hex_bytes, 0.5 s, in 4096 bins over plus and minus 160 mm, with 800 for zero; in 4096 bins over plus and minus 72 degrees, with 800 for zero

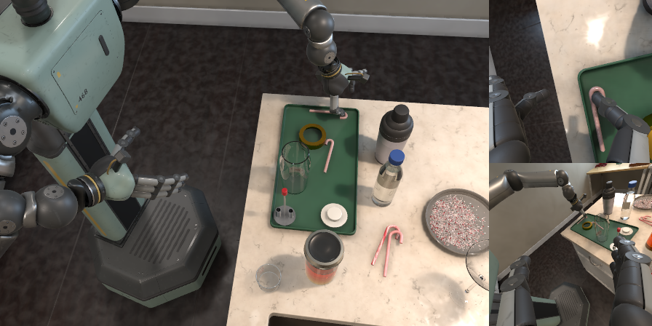R -247 832 526, 59 45 67, 64 24 -73, 126, tips 0 -75 145, 23 74 147, 0 74 147, -23 74 147. L 217 1131 891, 37 93 3, -41 19 -89, 65, tips 0 43 141, 23 -100 131, 0 -40 143, -23 -100 131. Camera 1160, -6 85 52, 100 7 0

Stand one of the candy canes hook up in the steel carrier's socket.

8027FD80380080080000080080080080080080080080080080080080093891A8338008008007AD800800800800800800800800800800800800
